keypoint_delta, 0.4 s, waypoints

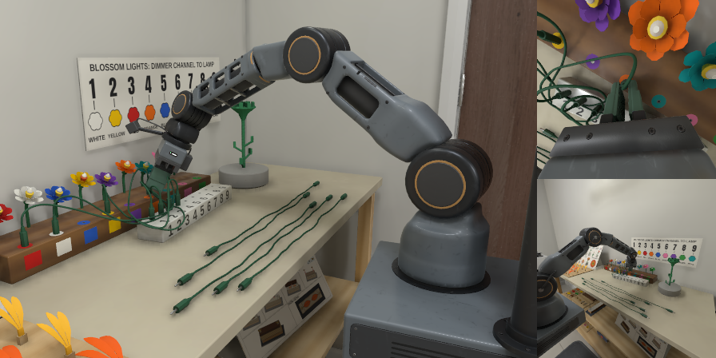R -258 285 1038, -46 88 -12, -24 1 97, 10. Base. Camera 366, 0 25 97, 100 0 0

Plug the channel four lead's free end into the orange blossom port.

R500511500500500510504500490 B500500500
